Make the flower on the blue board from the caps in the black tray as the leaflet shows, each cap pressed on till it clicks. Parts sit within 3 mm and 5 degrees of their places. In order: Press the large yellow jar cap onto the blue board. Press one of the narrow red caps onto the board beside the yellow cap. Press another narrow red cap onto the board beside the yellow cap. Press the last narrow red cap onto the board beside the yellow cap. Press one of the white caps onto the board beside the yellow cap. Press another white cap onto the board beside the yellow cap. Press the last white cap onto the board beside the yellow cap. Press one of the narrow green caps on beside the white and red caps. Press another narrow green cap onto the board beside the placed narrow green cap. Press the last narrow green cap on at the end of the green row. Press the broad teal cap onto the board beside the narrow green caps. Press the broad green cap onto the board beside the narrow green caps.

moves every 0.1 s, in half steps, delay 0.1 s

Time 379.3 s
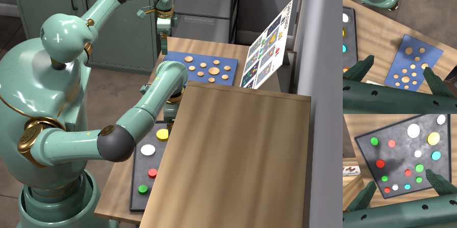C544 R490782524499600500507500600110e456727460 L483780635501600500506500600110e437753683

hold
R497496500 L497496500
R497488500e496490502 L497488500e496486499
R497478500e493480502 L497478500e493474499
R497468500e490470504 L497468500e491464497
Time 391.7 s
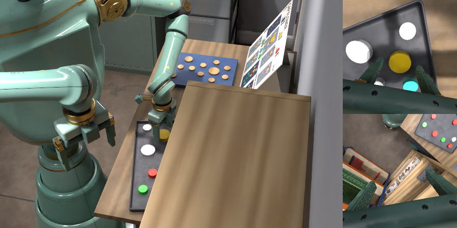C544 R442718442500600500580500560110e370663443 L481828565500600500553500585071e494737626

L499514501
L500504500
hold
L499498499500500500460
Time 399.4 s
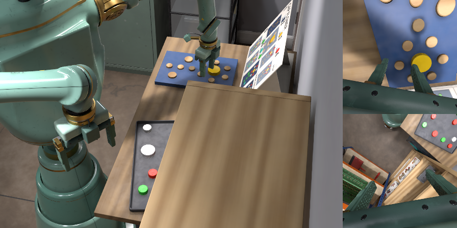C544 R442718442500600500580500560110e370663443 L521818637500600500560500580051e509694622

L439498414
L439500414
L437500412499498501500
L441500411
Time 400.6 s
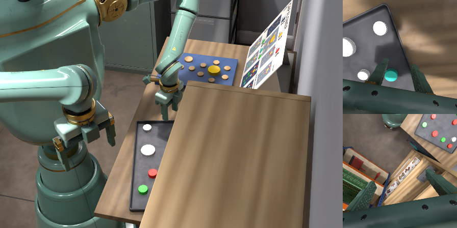C544 R442718442500600500580500560110e370663443 L486818576500600500557500582051e504715626

L472500399
L475500399
L476498397501498499500
L476498397
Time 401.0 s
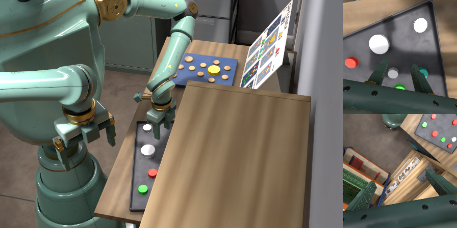C544 R442718442500600500580500560110e370663443 L480818553499600500556501583051e500737617

L476500400499498499500
L478502407
L483504423
L486506440
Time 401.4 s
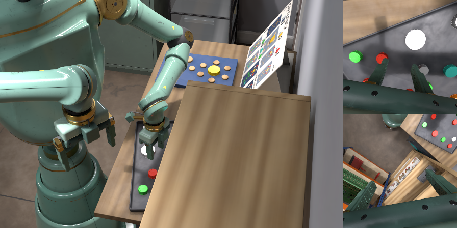C544 R442718442500600500580500560110e370663443 L475818531500600500554500584051e496753599

L489510459500498500500
L495512476
L498508490
hold
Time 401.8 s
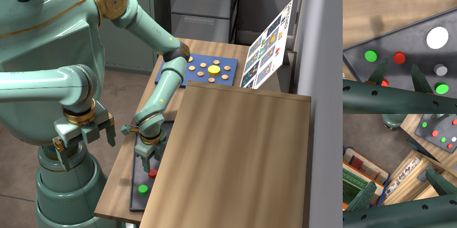C544 R442718442500600500580500560110e370663443 L473821521500600501554500584051e493758589

hold
hold
Le486512506
L499500499e459530514
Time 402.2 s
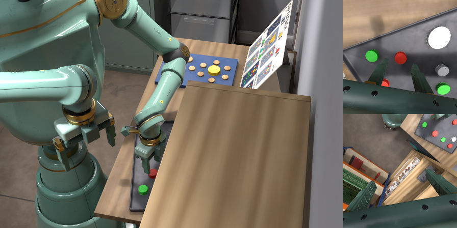C544 R442718442500600500580500560110e370663443 L473821520500600500554500584051e493758589

Le441540516
Le431542514
L500500500499500499500e425542512
Le421540505
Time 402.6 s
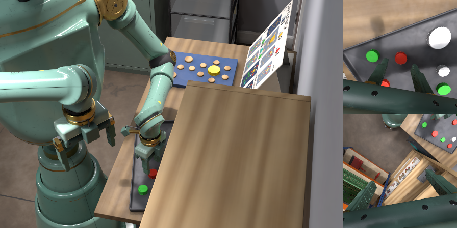C544 R442718442500600500580500560110e370663443 L472821520499600500554500584051e481766592

Le415536496
L500498500e411532489
Le428522489
L499500501
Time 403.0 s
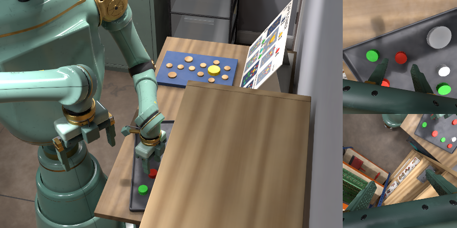C544 R442718442500600500580500560110e370663443 L472821520499600500554501584051e463774592

hold
hold
hold
L500514500
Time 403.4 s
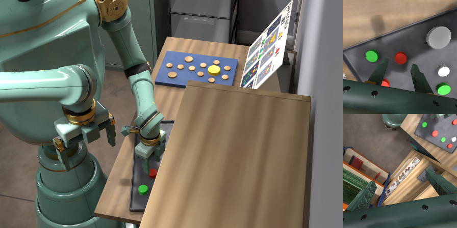C544 R442718442500600500580500560110e370663443 L472821521500600500554500584051e459775591

L500528503
L500534503
L500534503
L501530501
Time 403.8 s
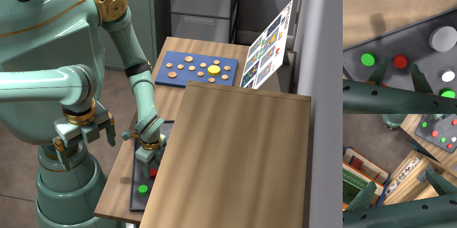C544 R442718442500600500580500560110e370663443 L472827521500600500554500584051e459775592

L500522500
L500512500
hold
hold
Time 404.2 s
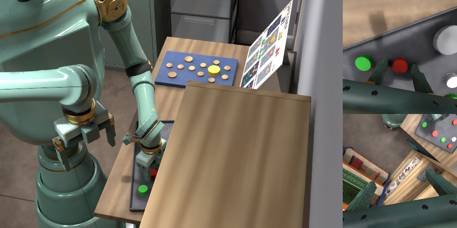C544 R442718442500600500580500560110e370663443 L473832521500600500554500584051e460775592

L499498501500500500460
L499498501500500500460
L499498499500500500464
hold
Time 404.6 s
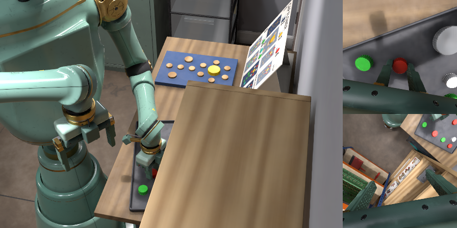C544 R442718442500600500580500560110e370663443 L472831521500600500554500584032e460775592

L500500500
hold
hold
L500480500
L501458501
